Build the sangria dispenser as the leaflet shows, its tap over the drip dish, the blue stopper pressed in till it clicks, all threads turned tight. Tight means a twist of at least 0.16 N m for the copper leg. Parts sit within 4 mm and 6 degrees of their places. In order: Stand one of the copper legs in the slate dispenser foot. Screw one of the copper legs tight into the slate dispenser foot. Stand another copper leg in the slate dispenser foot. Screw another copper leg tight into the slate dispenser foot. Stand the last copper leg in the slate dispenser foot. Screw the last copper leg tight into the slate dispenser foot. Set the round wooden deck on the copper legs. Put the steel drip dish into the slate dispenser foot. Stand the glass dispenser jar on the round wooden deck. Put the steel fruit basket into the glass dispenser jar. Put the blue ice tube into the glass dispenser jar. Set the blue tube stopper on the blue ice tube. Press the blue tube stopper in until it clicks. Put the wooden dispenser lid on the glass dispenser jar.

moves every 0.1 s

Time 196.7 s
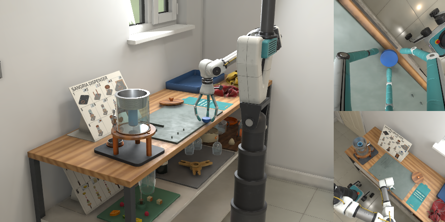C519 R555708813500600500478500402064t500462700i533519700m467519699e637595820

hold
R500499499
hold
Rt500506500i495497500m505498500
Rt500511500i490494500m510495500
Rt500512500i489494500m510494500
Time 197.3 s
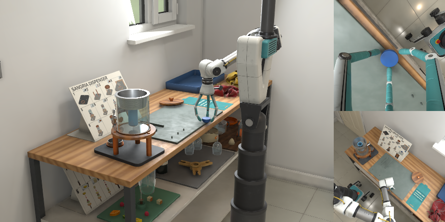C519 R555709813500600500478500403052t500468700i528516700m472516700e637595820

Rt500504499i496497499m504497499
Rt500511497i487492496m514492496
Rt500520494i475486491m525486491
Rt500525492i469483488m531482488
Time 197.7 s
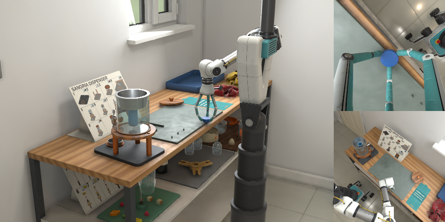C519 R555709813500600500478500403042t500474699i524514699m476514699e637595820

hold
R500493498t500522493i470482488
R500483498
R493472491
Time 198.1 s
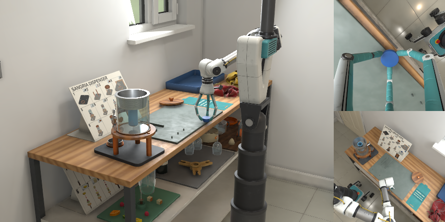C519 R555707813500600500478500403041t500475698i523514699m476515699e638594820

R482464479
R470461466
R463460459
R460461456e463495508
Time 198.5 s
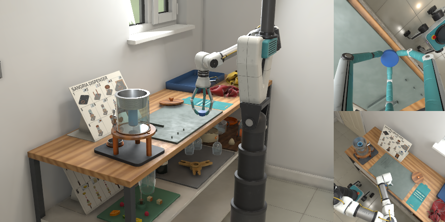C519 R547695805500600500478500403041t500475698i523514699m476515699e633593821

R460461455
R461461455i469483488m530481488
R460461456
R461461456
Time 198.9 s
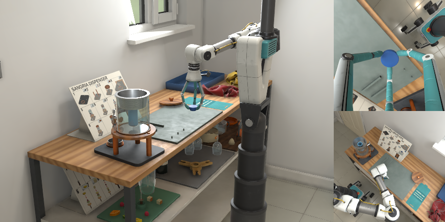C519 R534683790500600500478500403041t500475698i523514699m476514699e617591824

R461461455
R460461455
R460461455
R460461456e444483490
